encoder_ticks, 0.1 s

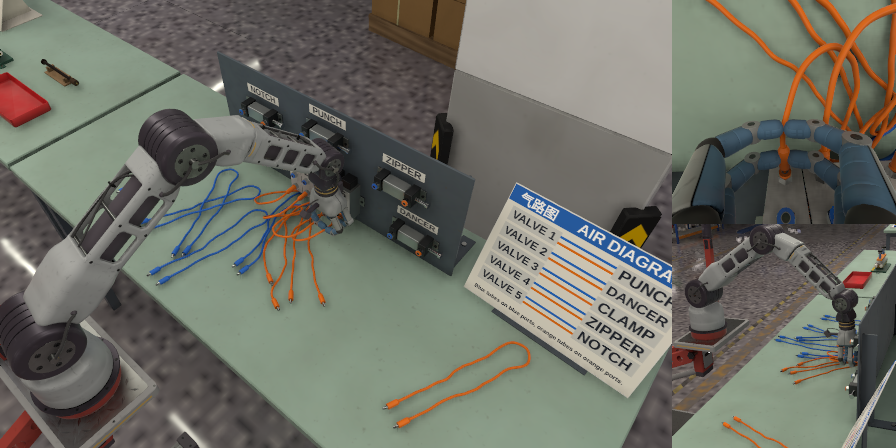R joints 9 50 80 1 46 -99, 960 -107 48, 8 0 -100, 2 100 0, 0, tips 19 -8 130, 18 8 129, -18 11 131, -18 -11 131. Torso joints 402. Base. Camera 278 -740 1089, 50 45 -74, 65 -76 -2
2154,2613,2956,2062,2575,922,0,19,-8,130,18,8,129,-18,11,131,-18,-11,131,402,0,0,2048

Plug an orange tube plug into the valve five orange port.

2152,2626,2929,2060,2587,926,0,19,5,120,18,-13,114,-18,-14,114,-18,15,113,402,0,0,2048
